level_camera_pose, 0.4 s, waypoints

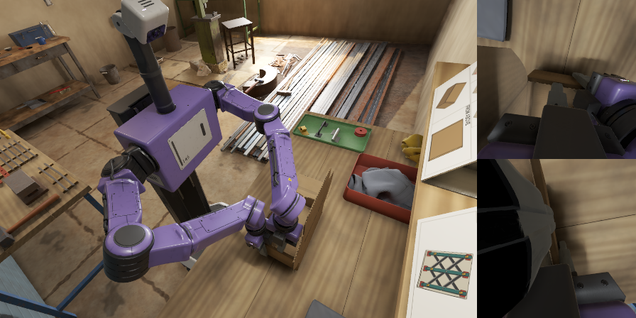R -6 788 325, 15 98 -16, -54 -5 -84, 14. L 48 714 301, -7 99 -11, -85 -1 53, 0. Base. Camera 815, -9 71 70, 99 13 0
R498697331515598484446495416014 L512679325493599489415499553000 B500500500

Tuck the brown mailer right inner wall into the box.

R498699331513598483447493416010 L512684324493599488415500553000
